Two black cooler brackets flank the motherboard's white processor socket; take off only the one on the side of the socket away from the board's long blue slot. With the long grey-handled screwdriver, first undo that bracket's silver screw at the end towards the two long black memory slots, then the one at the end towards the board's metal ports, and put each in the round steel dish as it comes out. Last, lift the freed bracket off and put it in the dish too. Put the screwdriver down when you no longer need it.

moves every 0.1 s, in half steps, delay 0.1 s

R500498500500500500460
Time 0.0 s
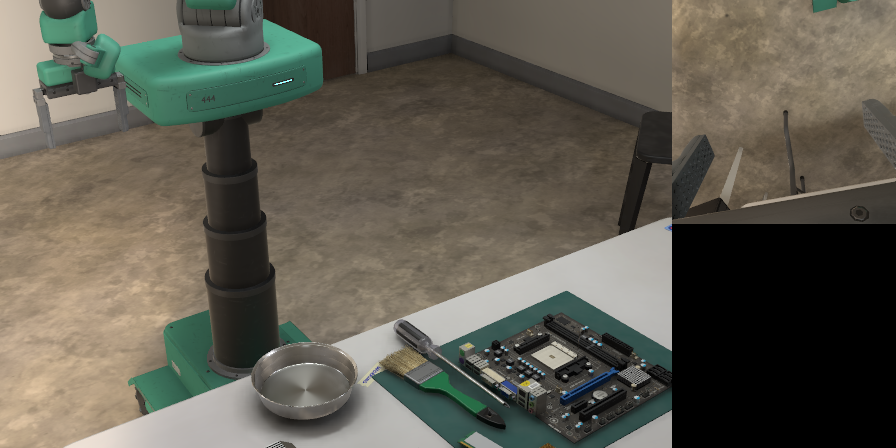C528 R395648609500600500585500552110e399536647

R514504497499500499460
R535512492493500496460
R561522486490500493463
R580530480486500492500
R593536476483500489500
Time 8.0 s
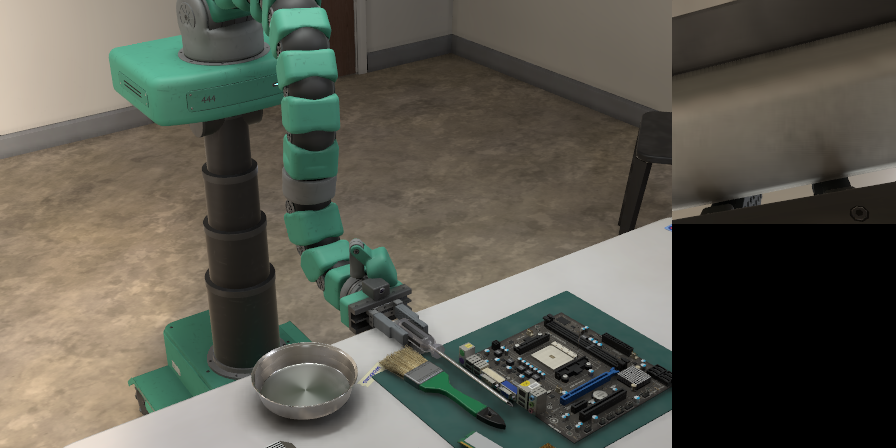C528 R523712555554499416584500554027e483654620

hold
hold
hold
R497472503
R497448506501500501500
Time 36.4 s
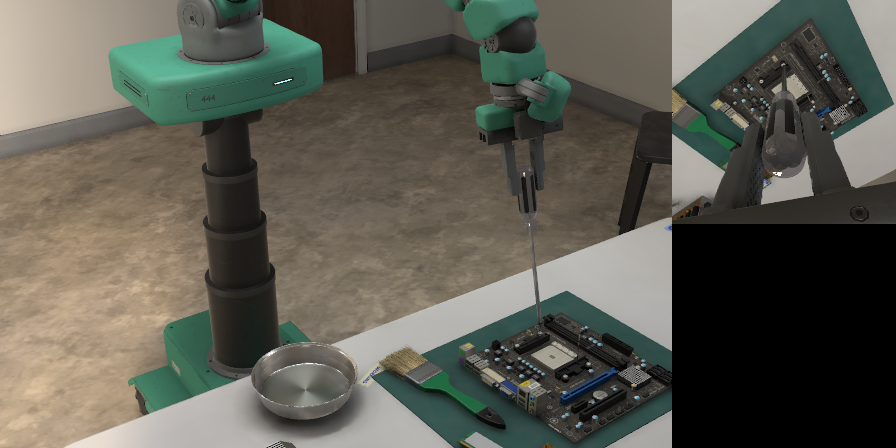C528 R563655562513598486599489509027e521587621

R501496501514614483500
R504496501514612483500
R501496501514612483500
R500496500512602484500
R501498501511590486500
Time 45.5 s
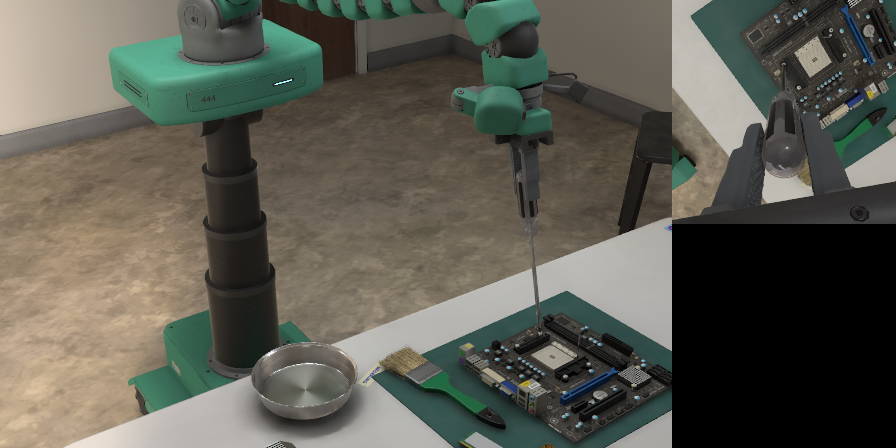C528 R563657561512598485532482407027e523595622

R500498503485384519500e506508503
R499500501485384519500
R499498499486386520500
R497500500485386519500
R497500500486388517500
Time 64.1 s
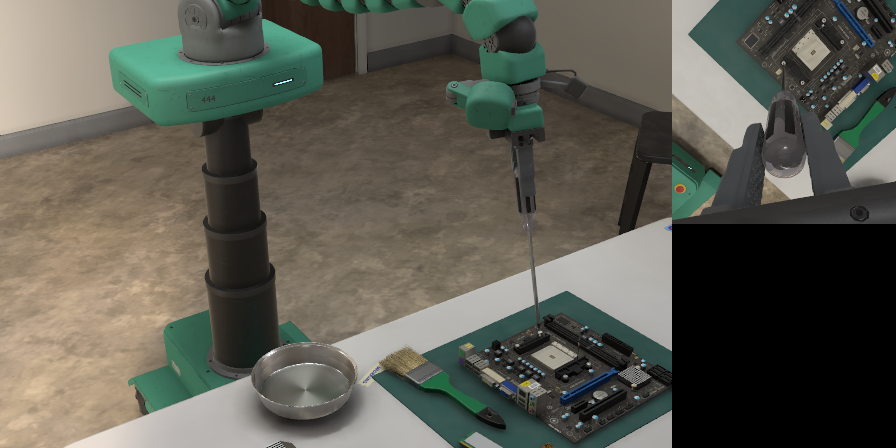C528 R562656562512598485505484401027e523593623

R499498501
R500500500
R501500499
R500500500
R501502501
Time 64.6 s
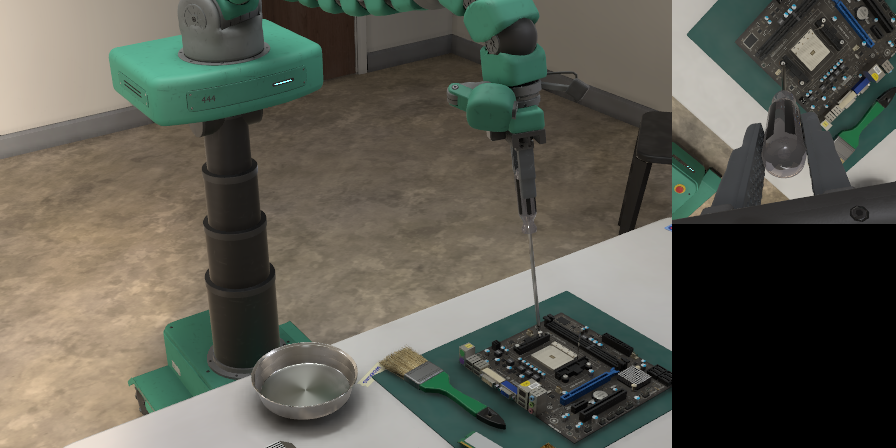C528 R563656561512598485505484401027e523594622

hold
R501500501
hold
hold
hold
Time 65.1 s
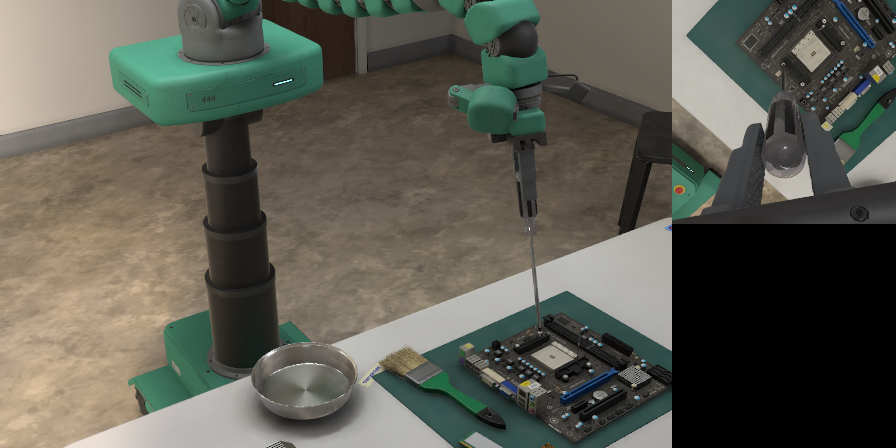C528 R563657561512598485505484401027e523594622

hold
Re499486499
Re496472499
Re496472496
Re491472494
Re491476492
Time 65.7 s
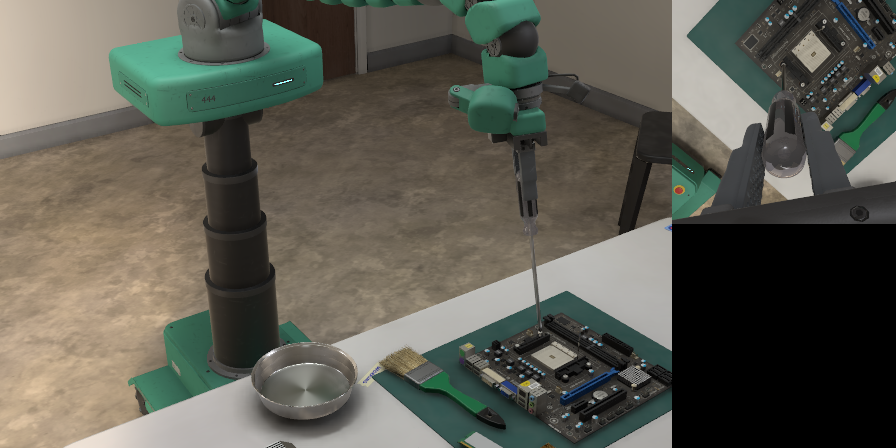C528 R563657561512598485506484401027e522590622

Re491482492
Re493488490
Re490488490
hold
Re490492490
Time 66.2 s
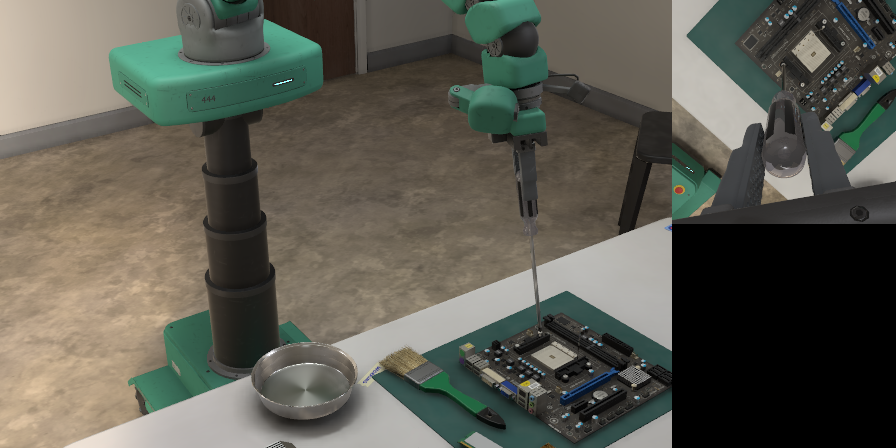C528 R563657561512598485506484401027e520585620

hold
Re490502487
hold
R500496500501500499500e490506490
Re488510489
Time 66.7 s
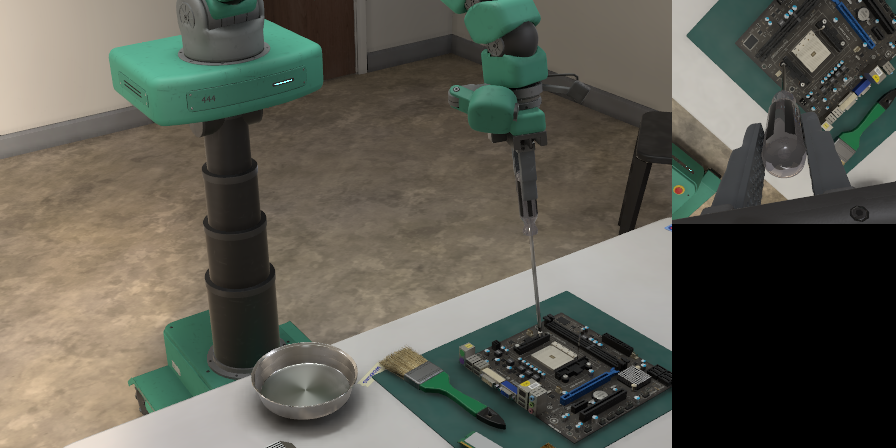C528 R563657561512598485506484401027e517583618

hold
Re490508493
Re489510492
Re486514492
R499498501e489516492
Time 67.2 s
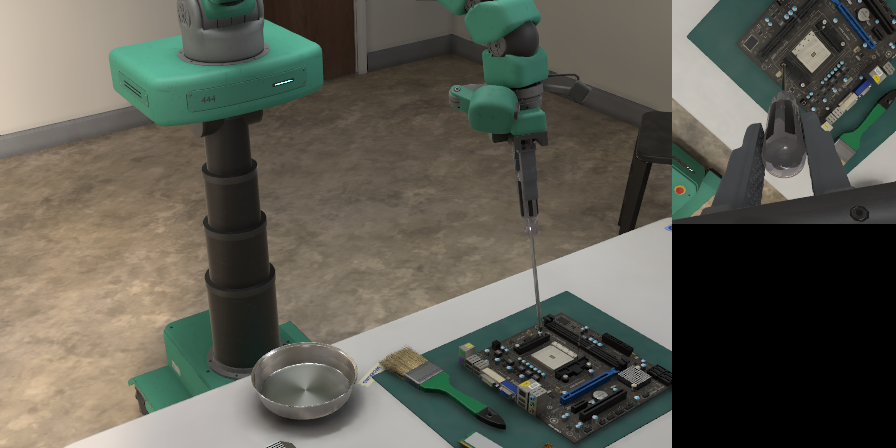C528 R563657561511598485505484401027e515586616

Re490520493
Re491526492
Re493534493
Re496534493
Re499538496
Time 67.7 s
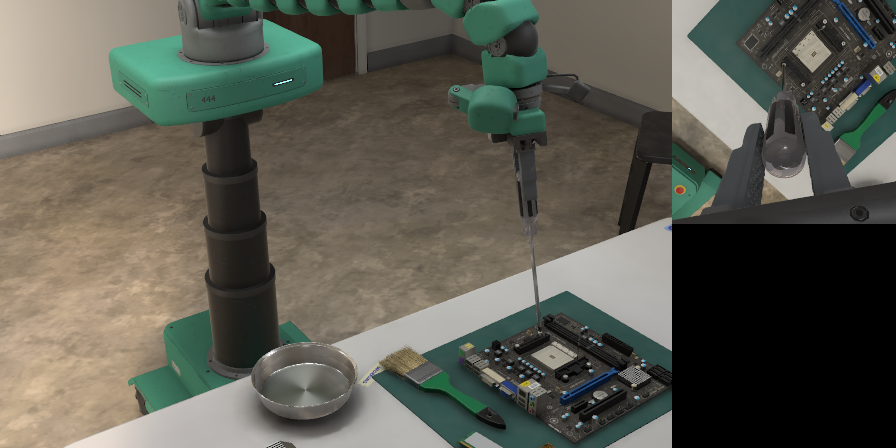C528 R563657561511598485505484401027e513591614

R500496503e503538497
Re504536499
R499496501e507540498
R497500503e510536501
Re513526504
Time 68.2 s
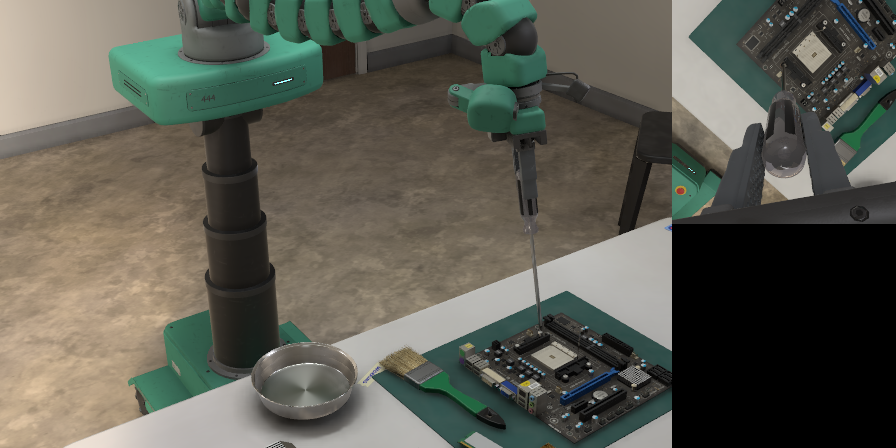C528 R563657561512598485505484401027e514601614

Re513520504
R500500500e513520504
Re513522504
hold
R500498500e511514505
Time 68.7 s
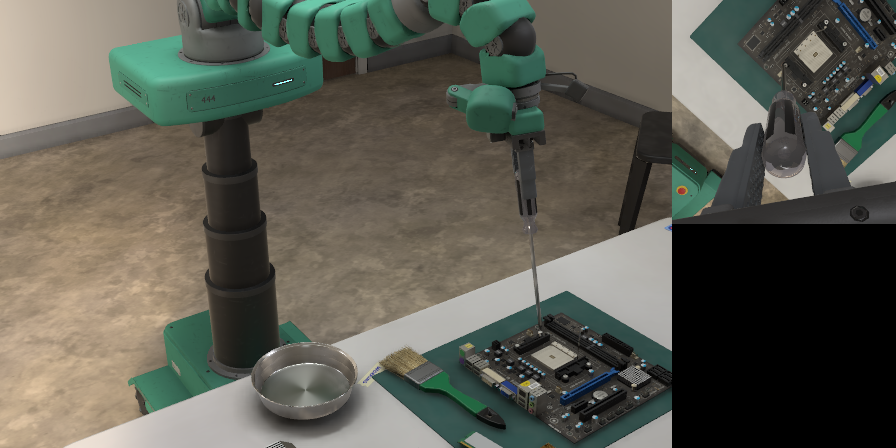C528 R563657561512598486506485401027e516607614

Re511512505
hold
hold
Re514508508
Re516504512
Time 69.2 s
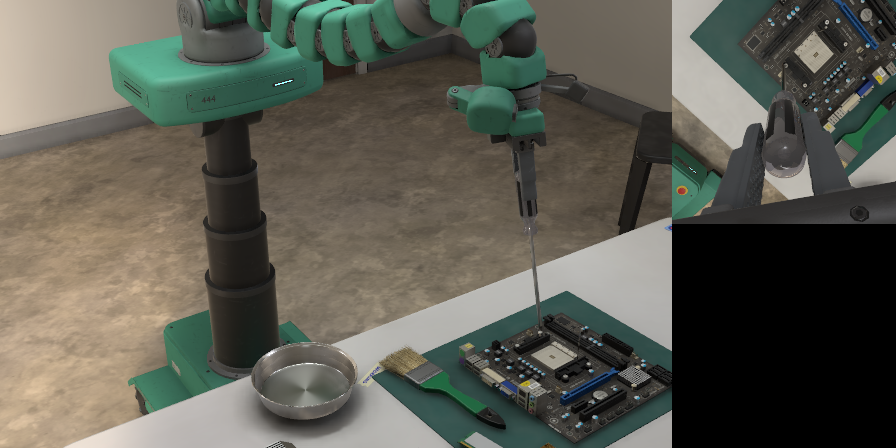C528 R563657561512598486506485401027e518608615

hold
hold
hold
Re510494513
hold
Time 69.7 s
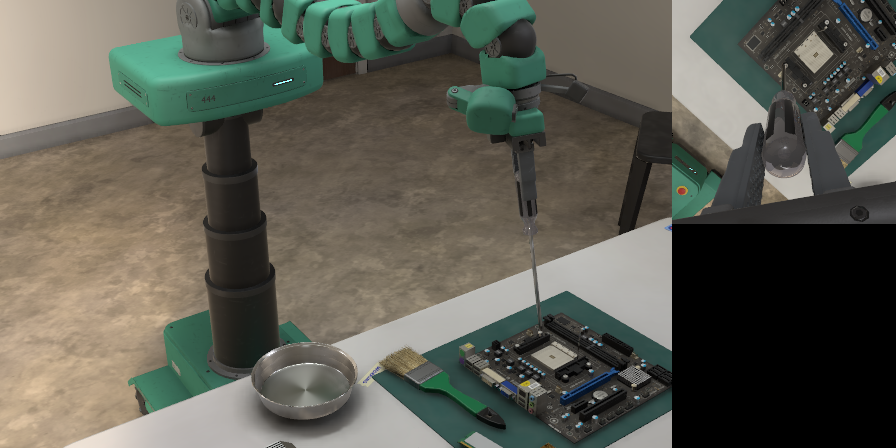C528 R563657561513598486505485401027e519608616

R499494501496500501500e510490515
R499494499496500501500e512482514
Re510482515
hold
Re509482511
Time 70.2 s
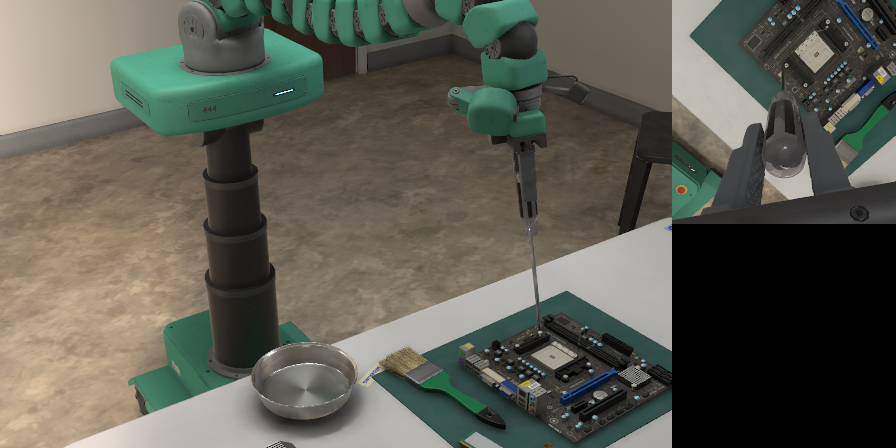C528 R563657561512598486506485401027e521602620

R500496497496498501500e510468513
R499498499494486503500e507468510
R499502499493468507500e507480507
R501504501492434511500e507494504
R503500503489406517500e507500504
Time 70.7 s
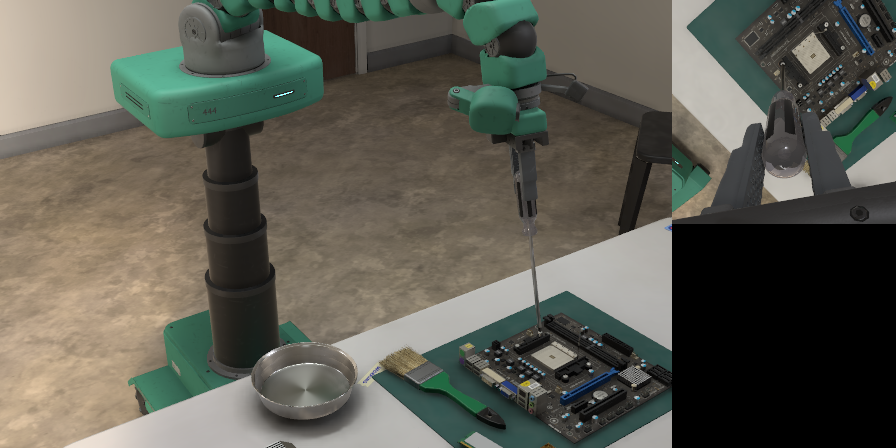C528 R563657561512598484517482403027e522595622

R499500501488394519500
R497500503488392519500e500494500
R497500503486390520500e500490500
R497500503486390520500
R496500501486392520500e497476494
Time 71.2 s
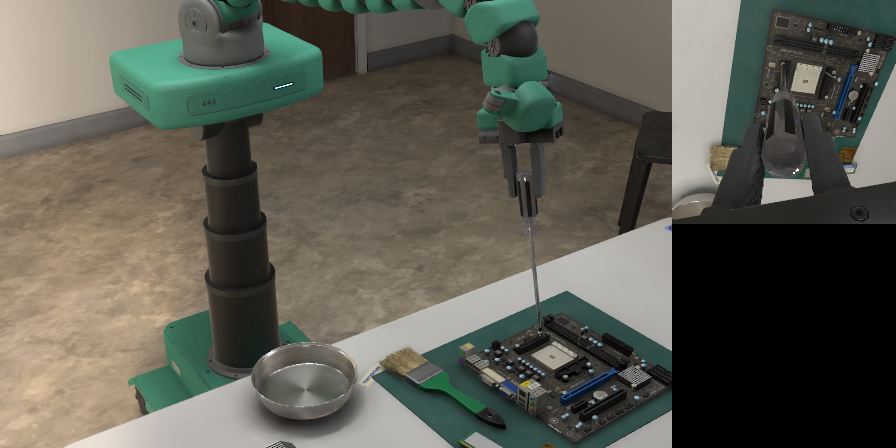C528 R563657561512598484590482461027e523592623

R499500499488392521500e496478487
R496500499489392520500
R497500500488392521500
R496500501486390520500
R497500500488390521500e491494483
